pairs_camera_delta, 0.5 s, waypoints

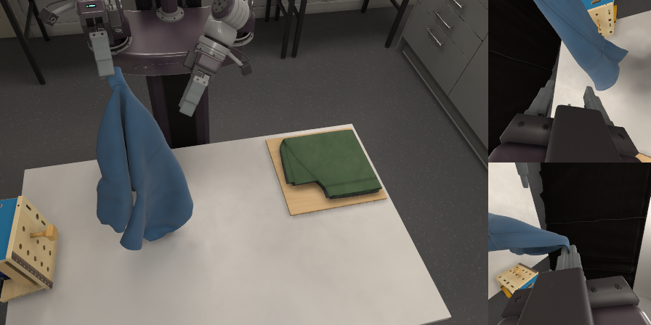R -263 -174 749, 23 97 -8, 21 -13 -97, 4. L -127 -125 872, -44 87 20, -18 -31 93, 60. Base. Camera 1139, 5 -60 -80

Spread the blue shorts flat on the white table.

R: position x=+8 y=-4 z=-1 rotation rx=+0.0 ry=+0.0 rz=-0.2 grip=+1 | L: position x=+22 y=-26 z=-1 rotation rx=+0.2 ry=+0.0 rz=+0.0
